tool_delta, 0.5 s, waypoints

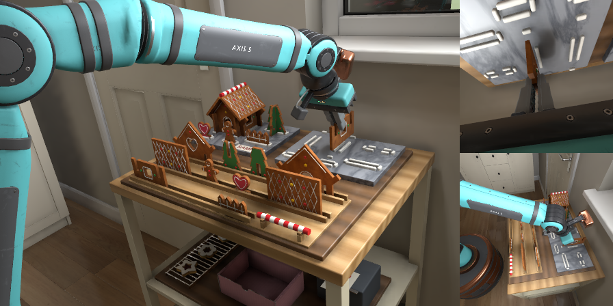R 209 383 909, 32 86 38, -77 0 64, 6. Camera 482, -5 42 90, 99 13 0

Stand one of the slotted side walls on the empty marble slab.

R506501510499500499501
